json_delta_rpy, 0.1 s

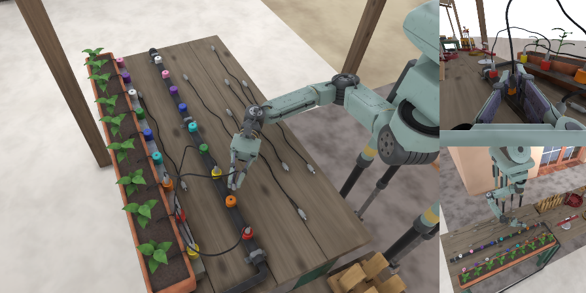R 647 -150 91, 65 76 -3, 76 -65 2, 11. Base. Camera 888 274 841, -26 -57 -78, -91 41 0

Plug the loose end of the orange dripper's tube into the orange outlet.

{"arm": {"position": {"x": 4.9, "y": 5.5, "z": -0.1}, "grip": 0.00}}
